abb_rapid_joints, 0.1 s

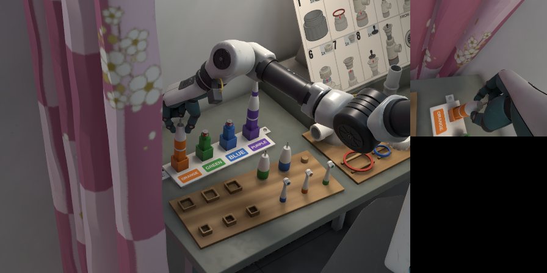R joints 40 19 51 -142 63 139, 631 -254 927, 0 0 -100, 91 41 0, 7, tips 11 30 124, 17 60 125, 6 44 64, -9 41 57, -21 40 52. Torso joints 444. Base. Camera -25 711 1930, 39 -64 -66, -84 -55 4
MoveAbsJ [40.0,19.5,50.7,-141.6,63.0,138.6], vmax, fine, tool0;
g_MoveTo 7.1;
Set_thumb [11.3,29.8,124.1];
Set_index [16.8,60.0,125.2];
Set_middle [6.4,43.8,64.5];
Set_ring [-9.4,40.9,57.1];
Set_little [-21.3,40.3,51.8];
Set_torso [443.9];
Set_base [0.0,0.0,0.0];

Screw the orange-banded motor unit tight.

MoveAbsJ [38.8,19.3,53.6,-144.5,62.3,144.6], vmax, fine, tool0;
g_MoveTo 0.0;
Set_thumb [18.7,48.8,118.2];
Set_index [18.5,43.5,118.5];
Set_middle [6.3,43.8,63.7];
Set_ring [-9.9,41.3,56.8];
Set_little [-21.0,40.3,51.8];
Set_base [-0.1,-0.1,0.0];
